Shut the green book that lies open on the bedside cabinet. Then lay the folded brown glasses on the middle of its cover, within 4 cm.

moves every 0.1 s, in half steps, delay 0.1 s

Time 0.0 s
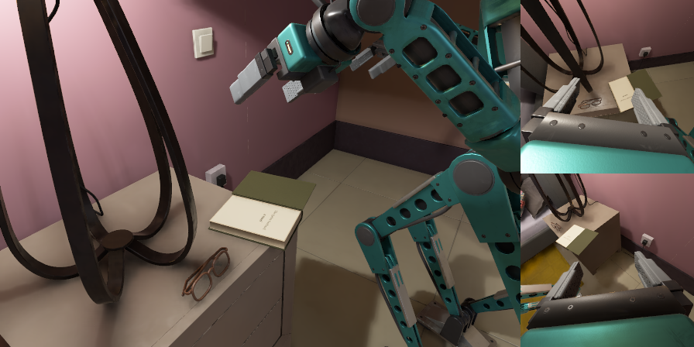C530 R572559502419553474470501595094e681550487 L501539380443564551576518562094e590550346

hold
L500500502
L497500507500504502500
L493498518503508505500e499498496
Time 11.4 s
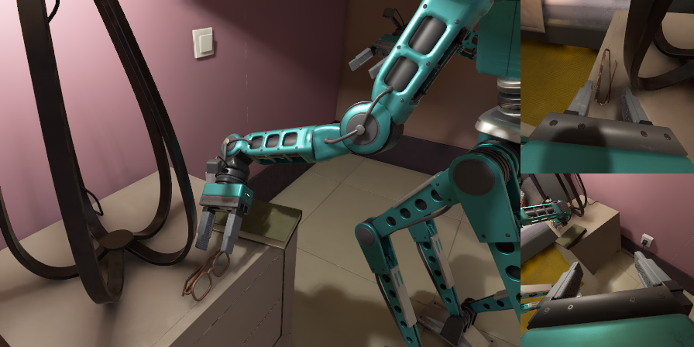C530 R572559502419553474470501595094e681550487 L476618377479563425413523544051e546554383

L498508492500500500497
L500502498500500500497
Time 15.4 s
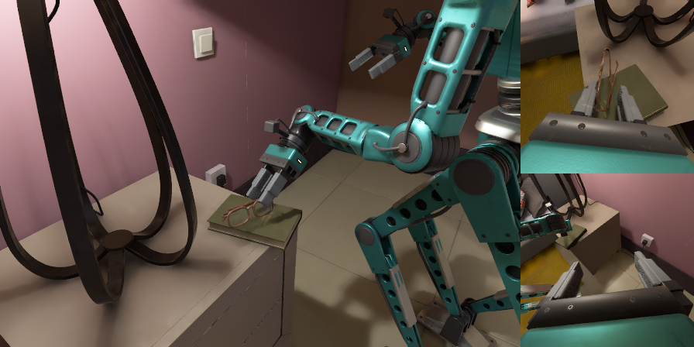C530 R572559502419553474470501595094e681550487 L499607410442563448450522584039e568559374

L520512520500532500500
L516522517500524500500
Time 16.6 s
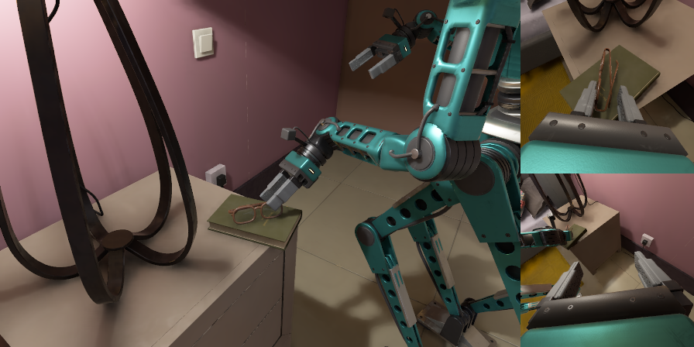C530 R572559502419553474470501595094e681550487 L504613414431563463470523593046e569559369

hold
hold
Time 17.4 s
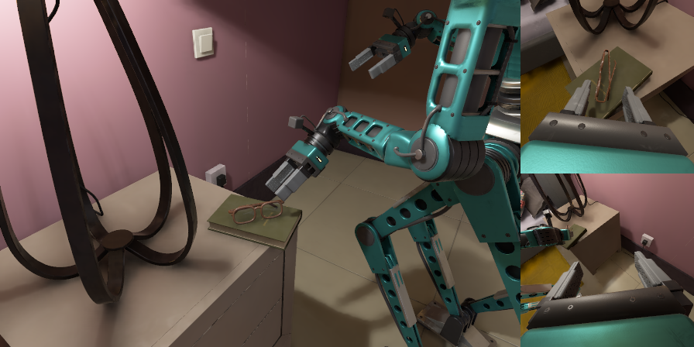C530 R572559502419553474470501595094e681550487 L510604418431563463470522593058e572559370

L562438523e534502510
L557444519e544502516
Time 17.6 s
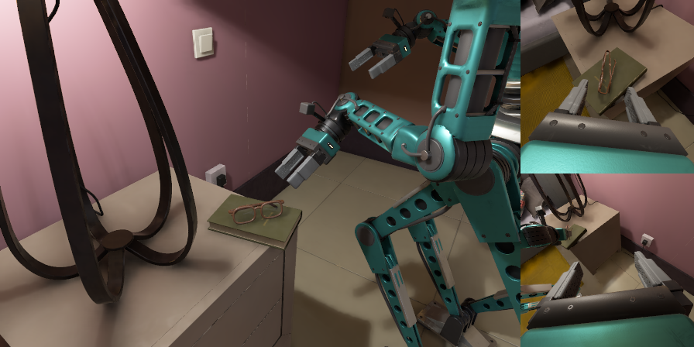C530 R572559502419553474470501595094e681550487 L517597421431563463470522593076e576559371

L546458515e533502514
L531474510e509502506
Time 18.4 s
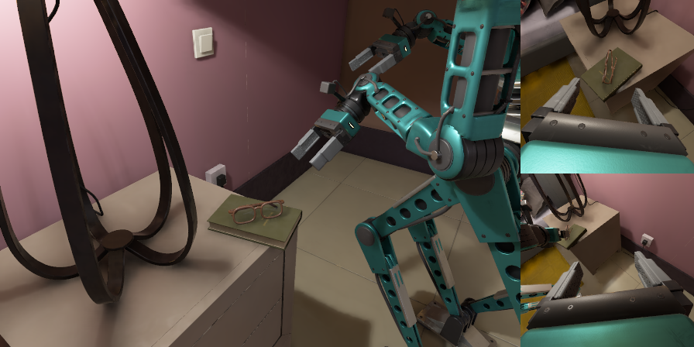C530 R572559502419553474470501595094e681550487 L524590423431563463470522593094e580560372

hold
hold
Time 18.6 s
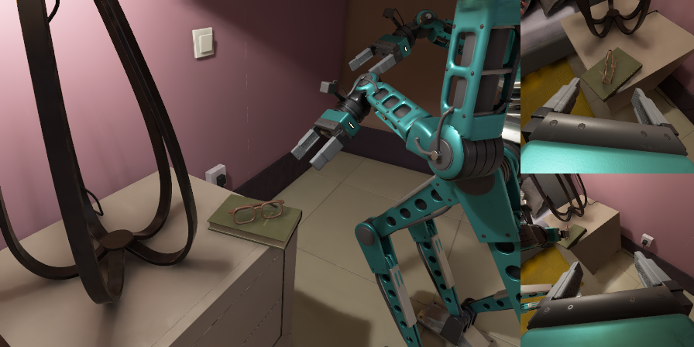C530 R572559502419553474470501595094e681550487 L524590423431563463470522593094e580560372

hold
hold
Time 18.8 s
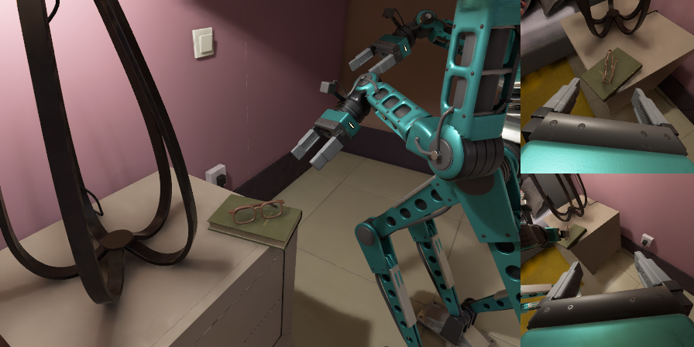C530 R572559502419553474470501595094e681550487 L525590423431563463470522593094e580560372

done
